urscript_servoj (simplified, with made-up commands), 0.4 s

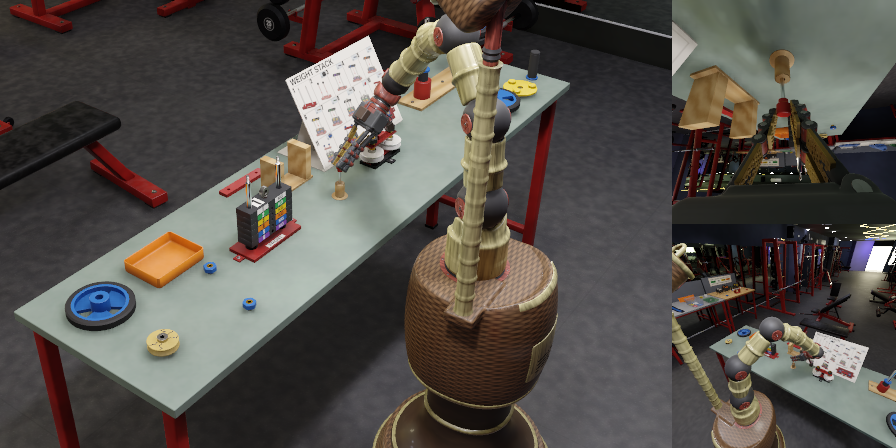R joints 35 6 32 98 48 67 -133, 520 -110 118, 24 66 -71, -94 34 0, 21. Torso joints 100. Base. Camera -687 1802 1463, 44 -69 -57, -84 -54 1
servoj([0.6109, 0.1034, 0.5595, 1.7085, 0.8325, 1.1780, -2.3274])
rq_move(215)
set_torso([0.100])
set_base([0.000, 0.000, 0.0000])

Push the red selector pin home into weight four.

servoj([0.4427, 0.0335, 0.5040, 1.7126, 0.5849, 1.1743, -2.2344])
rq_move(232)
